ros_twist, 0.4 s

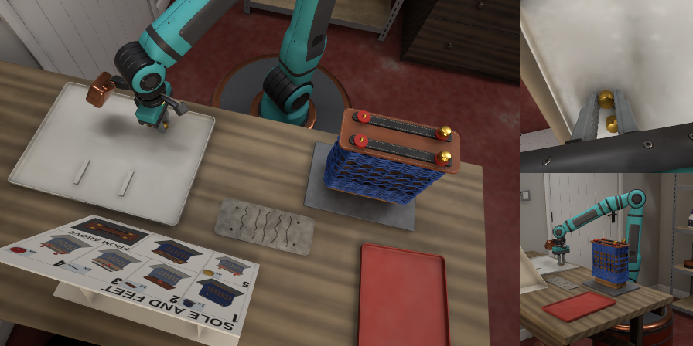R 341 -350 19, 0 0 -100, 98 -19 0, 21. Base. Camera 823 -96 826, -41 2 -91, -6 100 5

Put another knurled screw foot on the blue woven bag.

twist: {linear: {x: 0.003, y: 0.012, z: 0.138}, angular: {x: 0.01, y: 0.00, z: 0.89}}
gripper: {position: 0.000}
cmd_vel: {linear: {x: 0.000, y: 0.000}, angular: {z: 0.000}}
